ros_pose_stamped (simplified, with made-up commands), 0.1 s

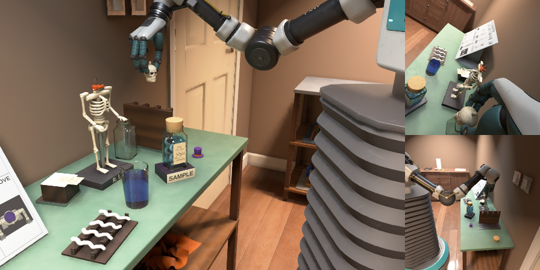R 535 -390 269, -2 5 -100, 64 77 3, 28, tips 15 24 124, 24 67 126, 6 68 125, -10 42 56, -22 42 51. Base. Camera 437 584 427, -5 -94 -34, -100 5 2
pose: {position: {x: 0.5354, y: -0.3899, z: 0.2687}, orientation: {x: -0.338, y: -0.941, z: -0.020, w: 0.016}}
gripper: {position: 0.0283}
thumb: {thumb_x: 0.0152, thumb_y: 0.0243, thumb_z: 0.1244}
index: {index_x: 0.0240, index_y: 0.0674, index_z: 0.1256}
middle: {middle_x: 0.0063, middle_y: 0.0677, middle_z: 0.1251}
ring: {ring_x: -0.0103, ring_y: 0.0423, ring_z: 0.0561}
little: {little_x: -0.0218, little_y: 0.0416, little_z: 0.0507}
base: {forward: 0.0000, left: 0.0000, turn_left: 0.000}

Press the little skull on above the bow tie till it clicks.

pose: {position: {x: 0.5693, y: -0.3471, z: 0.2936}, orientation: {x: -0.301, y: -0.953, z: -0.016, w: 0.016}}
gripper: {position: 0.0130}
thumb: {thumb_x: 0.0164, thumb_y: 0.0402, thumb_z: 0.1203}
index: {index_x: 0.0227, index_y: 0.0587, index_z: 0.1236}
middle: {middle_x: 0.0061, middle_y: 0.0601, middle_z: 0.1222}
ring: {ring_x: -0.0106, ring_y: 0.0421, ring_z: 0.0562}
little: {little_x: -0.0214, little_y: 0.0415, little_z: 0.0506}
base: {forward: 0.0000, left: 0.0001, turn_left: 0.000}
